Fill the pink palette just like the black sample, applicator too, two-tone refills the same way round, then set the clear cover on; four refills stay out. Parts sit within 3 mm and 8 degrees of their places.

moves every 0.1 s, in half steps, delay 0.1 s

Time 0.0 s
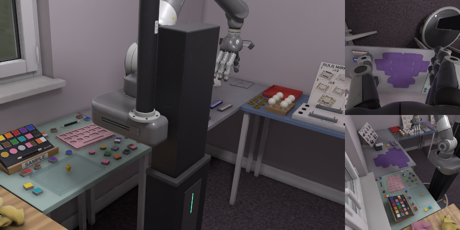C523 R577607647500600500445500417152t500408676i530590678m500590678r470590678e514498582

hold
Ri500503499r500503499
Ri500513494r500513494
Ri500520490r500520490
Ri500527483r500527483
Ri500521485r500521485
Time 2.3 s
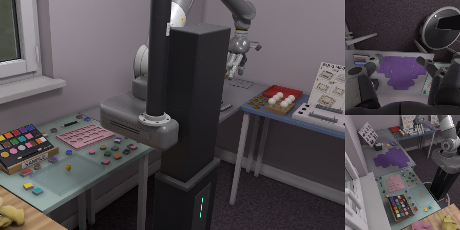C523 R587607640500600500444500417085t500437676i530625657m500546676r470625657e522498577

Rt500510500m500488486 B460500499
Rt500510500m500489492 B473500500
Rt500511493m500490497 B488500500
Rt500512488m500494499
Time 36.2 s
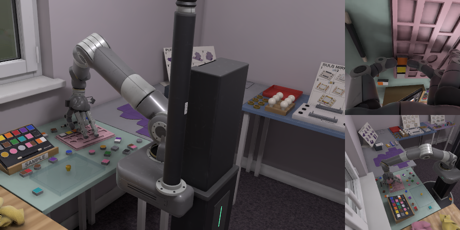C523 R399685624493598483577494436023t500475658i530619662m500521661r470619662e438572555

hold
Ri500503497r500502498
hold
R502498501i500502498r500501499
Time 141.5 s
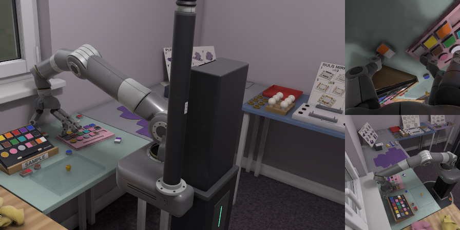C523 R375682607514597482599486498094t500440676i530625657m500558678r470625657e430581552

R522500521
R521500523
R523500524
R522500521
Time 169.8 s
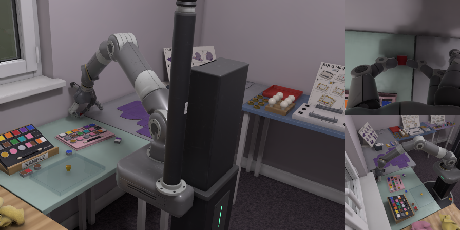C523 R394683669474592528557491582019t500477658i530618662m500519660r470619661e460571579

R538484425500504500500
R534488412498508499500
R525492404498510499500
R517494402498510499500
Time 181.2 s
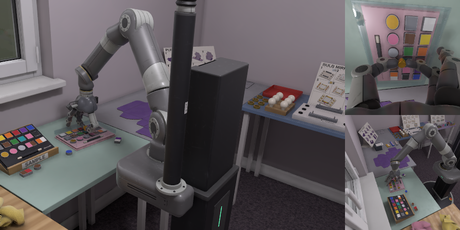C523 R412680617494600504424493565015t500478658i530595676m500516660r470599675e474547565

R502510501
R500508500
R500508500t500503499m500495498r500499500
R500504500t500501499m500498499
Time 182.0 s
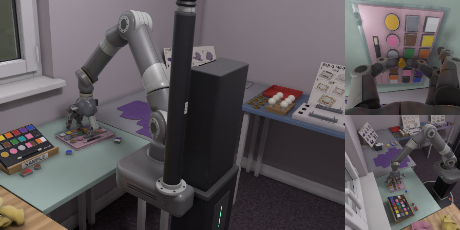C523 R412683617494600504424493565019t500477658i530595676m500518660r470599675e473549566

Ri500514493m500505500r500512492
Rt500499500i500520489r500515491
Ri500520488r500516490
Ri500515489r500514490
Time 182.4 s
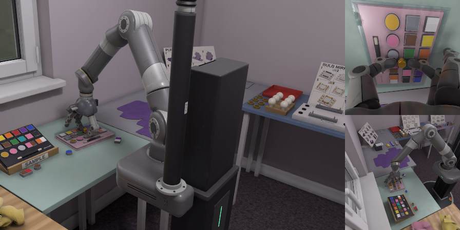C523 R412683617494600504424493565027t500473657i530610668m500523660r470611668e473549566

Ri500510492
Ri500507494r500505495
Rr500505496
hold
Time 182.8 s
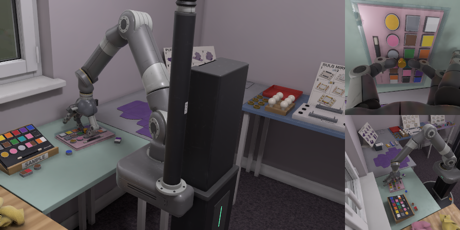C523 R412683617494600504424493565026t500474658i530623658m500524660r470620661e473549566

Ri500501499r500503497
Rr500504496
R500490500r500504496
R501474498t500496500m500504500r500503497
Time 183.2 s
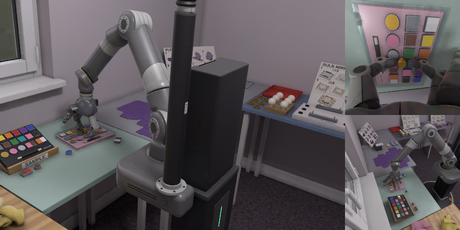C523 R412683617494600504424493565026t500474658i530624657m500524660r470620661e473549566

R509452489t500490501m500510500r500503497
R520436479
R529426469r500503497
R534422460t500497500
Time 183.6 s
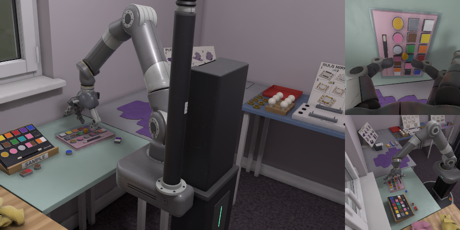C523 R415671614494600505424492565043t500466658i530624657m500532660r470619662e477543561

R534426460r500503497
R534434465r500507494
R526456474
R516478482r500507493
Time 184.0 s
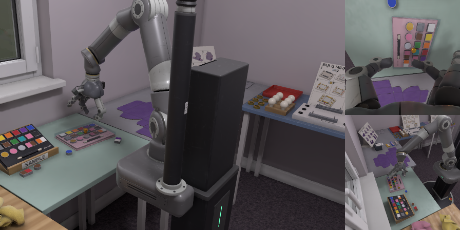C523 R422656606494600505424492565046t500464658i530624657m500533660r470620661e486533548

R508492491r500503497
Rr500502498
R500500500r500503498
Rr500504496
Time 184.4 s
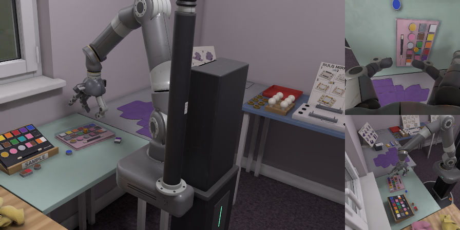C523 R424654604494600504424493565046t500464658i530624657m500533660r470622659e488531544

Rr500502498
hold
hold
hold
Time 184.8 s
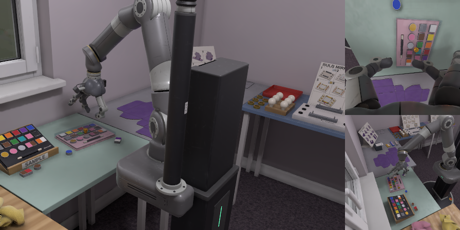C523 R424654604494600504424493565046t500464658i530624657m500533660r470625657e488531545

hold
hold
hold
hold
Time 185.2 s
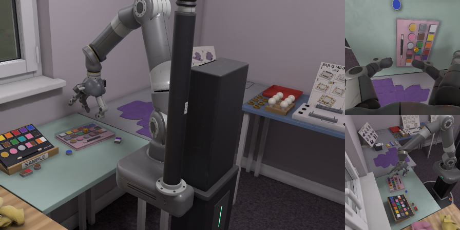C523 R424654604494600504424493565046t500464658i530624657m500533660r470625657e488531545

hold
hold
hold
hold
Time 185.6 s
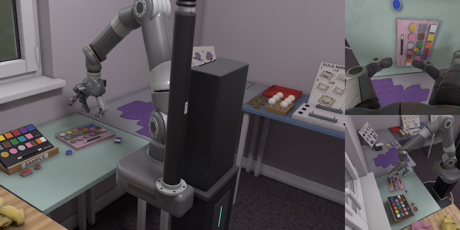C523 R424654604494600504424493565046t500464658i530624657m500533660r470625657e488531545

done
